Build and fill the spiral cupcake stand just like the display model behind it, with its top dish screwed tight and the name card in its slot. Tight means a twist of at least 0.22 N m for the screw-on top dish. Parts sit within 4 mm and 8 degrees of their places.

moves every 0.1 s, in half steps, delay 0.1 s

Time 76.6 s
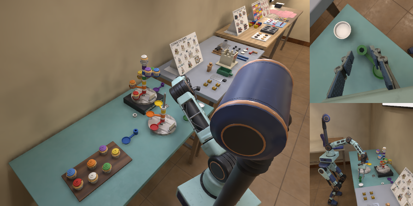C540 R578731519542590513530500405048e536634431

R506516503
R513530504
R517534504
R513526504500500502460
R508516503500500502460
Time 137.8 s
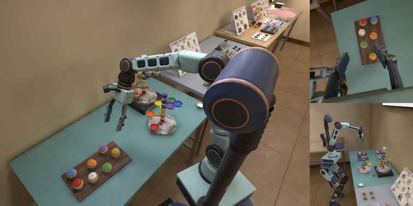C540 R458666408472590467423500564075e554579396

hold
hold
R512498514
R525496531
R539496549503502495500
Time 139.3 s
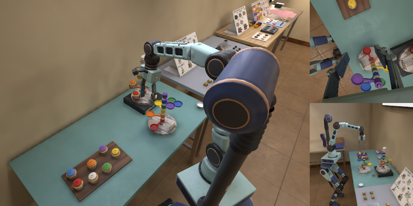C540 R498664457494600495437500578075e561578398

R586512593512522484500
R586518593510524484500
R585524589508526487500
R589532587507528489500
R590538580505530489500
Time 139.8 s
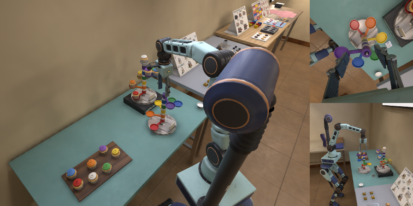C540 R521668482507600503456500590075e561582406

R589544576505532491500
R589550572503532494500
R591556570503534495500
R590558568502536498500
R592560564502538500500
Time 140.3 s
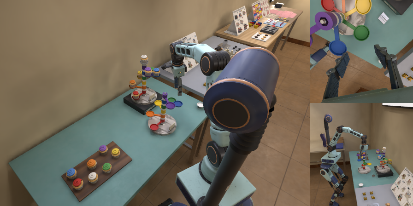C540 R546681503514599502485500599075e562589420

R591562562502540502500
R589566560503542504500
R587566560503542504500
R589568558503544506500
R587570557503546508500
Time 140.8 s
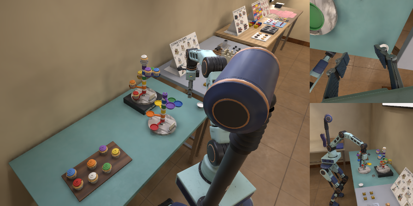C540 R570699520511599497524500597075e568603437

R584574555505548507500
R580578553507548507500
R571578547507546507500
R558572540507542505500
R543564530506536503500
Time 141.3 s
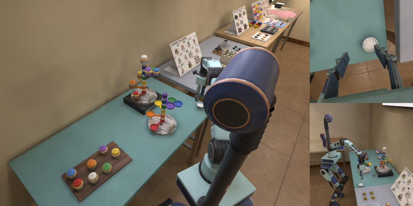C540 R591719534503600497564500577075e580623451

R527556520506528503500
R516542512505516503500
R507532505502506502500
R500516502502502500500
R498506500
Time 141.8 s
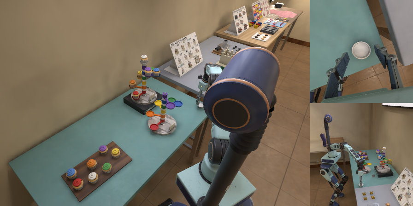C540 R597732538500600499576500564074e585635456

hold
hold
R502514498
R503528495
R502534498
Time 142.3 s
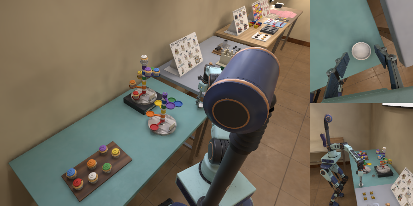C540 R597734538501600500577499564074e584635456

R500528498500500500473
R500518500
hold
hold
hold
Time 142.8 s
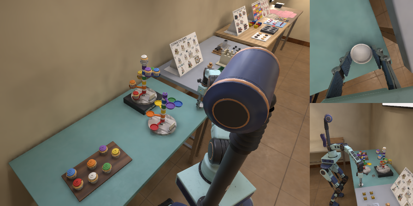C540 R597739538501600500577500564056e585638457

R500500500
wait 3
R500488500
R500474500
R498462498
R493458495500498500500
R482446490500490500500
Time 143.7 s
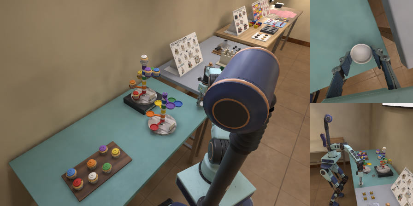C540 R597734537501600500577499564056e585635456

R469432482498480500500
R454422472498468500500
R440416462498460500500
R429416455500454500500
R423420454498452500500
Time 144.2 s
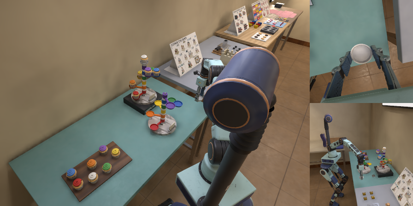C540 R587716531500600500560500580056e580618448

R421422453498450498500
R423424452498450500500
R420422451498448500500
R420424449498448500500
R422428446498446500500
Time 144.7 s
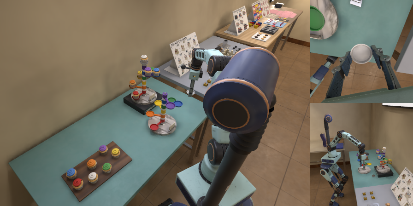C540 R566694518501600501517499599056e574599434

R422428444498444500500
R422428444498444500500
R423432444498444500500
R423436442498444500500
R425442444498446500500
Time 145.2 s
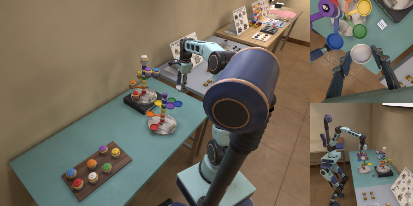C540 R545675502501600501465500594056e570588420

R428456447498450500500
R437470454498458500500
R449482465498466502500
R457490470498474502500
R466498476500484500500
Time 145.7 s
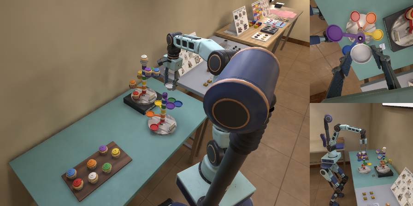C540 R528664489501600500429501570056e567584412

R475502483500494500500
R487504492
R495502497
hold
hold
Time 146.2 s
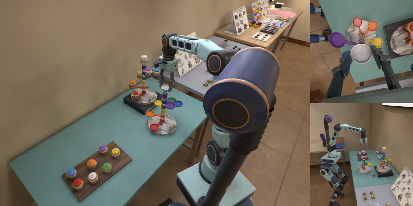C540 R522664485501600500424501565056e566583411

R500508502500460500500
R500516502500422500500
R500520502500408500500
R500516502500408500500
R500512500500406500500
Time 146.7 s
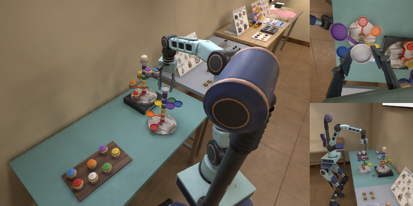C540 R522667485501600500403501525056e567584413

R500510500500424500500
R500506500500496500500
R500502500500572500500
R500502500500608500500
R500502500500616500500
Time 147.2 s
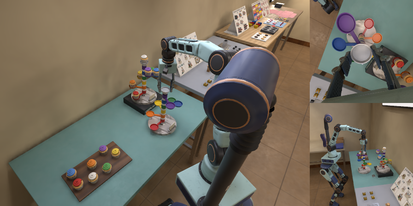C540 R522669485501600500400501501056e568584413

R500502500500616500500
R500502500500614500500
R500502500500616500500
R500502500500614500500
R500502502500614500500
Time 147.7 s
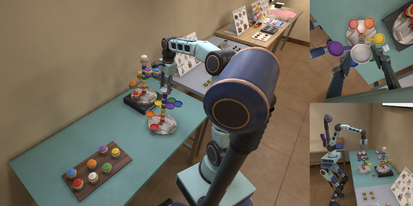C540 R522669485500600500454501589056e564583411

R500502502500616500500
R500502502500616500500
R500502502500616498500
R500502502500614498500
R500502502500614500500
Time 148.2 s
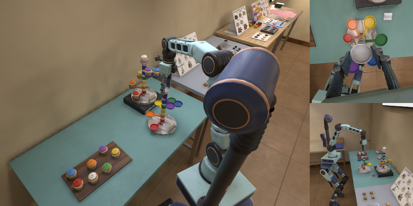C540 R522669485500600500558500582056e560583409

R500502502502616500500
R500502502502614500500
R500502502500616500500
R500502502500614500500
R500502502500616500500
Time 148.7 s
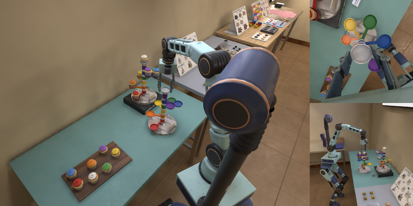C540 R522669485500600500599500488056e557583407

R502502502500614500500
R502502502500614500500
R502502502500616500500
R502502502500614500500
R502502502500616500500
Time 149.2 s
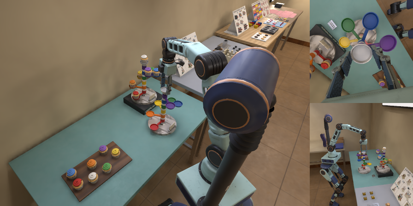C540 R522669485500600500536500407056e553583405

R502502502500614498500
R502502500500614498500
R502502500500614500500
R502502500500608500500
R502502500500566500500
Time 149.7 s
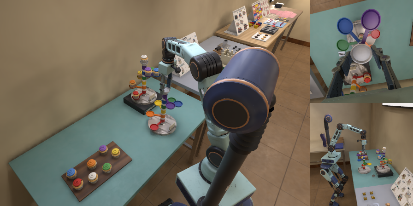C540 R522669485500600500434500425056e548584404

R502502500500524500500
hold
hold
R502502500498448500515
R502502500498398500508
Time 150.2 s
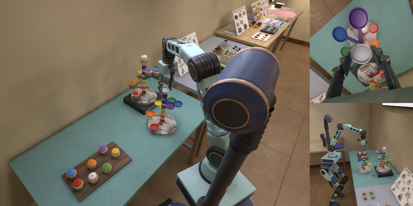C540 R522669485500600500414500448056e547585403

R502502502500380500500
R498500500500378500500
R498500500500380500500
R500500500500380500500
R500498500500384500500
